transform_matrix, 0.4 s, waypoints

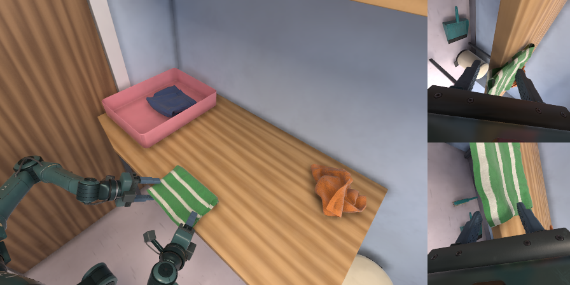R 509 -73 763, 76 44 -47, 53 -1 85, 66. L 506 117 761, 80 -34 -50, 53 -1 85, 66. Base. Camera 328 -340 1475, 51 47 -72, 70 -72 2
right matrix: -0.373 0.527 0.764 0.509 0.897 -0.006 0.442 -0.073 0.237 0.850 -0.470 0.763; gripper: 0.066
left matrix: 0.290 0.528 0.798 0.506 0.941 -0.005 -0.338 0.117 -0.174 0.849 -0.499 0.761; gripper: 0.066
base: 0.000 0.000 0.000

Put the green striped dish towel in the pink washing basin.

right matrix: -0.373 0.526 0.764 0.510 0.897 -0.006 0.442 -0.073 0.237 0.850 -0.470 0.769; gripper: 0.053
left matrix: 0.290 0.527 0.799 0.508 0.941 -0.005 -0.338 0.117 -0.174 0.850 -0.497 0.768; gripper: 0.054
